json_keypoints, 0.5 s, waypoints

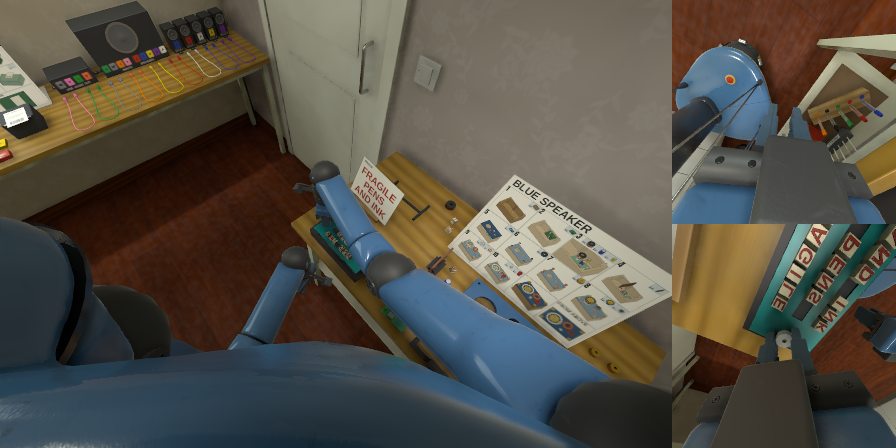R 549 120 829, 0 0 -100, -100 -1 0, 22. L 356 167 697, 0 0 -100, 93 -36 0, 20. Base. Camera 97 12 1585, 50 9 -86, 17 -98 0
{"right": {"points": [548.8, 120.6, 949.2, 569.8, 120.7, 829.2, 527.7, 120.2, 829.2]}, "left": {"points": [355.6, 166.6, 816.9, 374.8, 159.7, 696.9, 337.2, 174.0, 696.8]}, "base": [0.0, 0.0, 0.000]}

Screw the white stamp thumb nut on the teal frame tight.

{"right": {"points": [548.9, 120.5, 949.8, 569.9, 101.4, 829.7, 527.4, 139.5, 829.8]}, "base": [-0.1, -0.1, 0.000]}
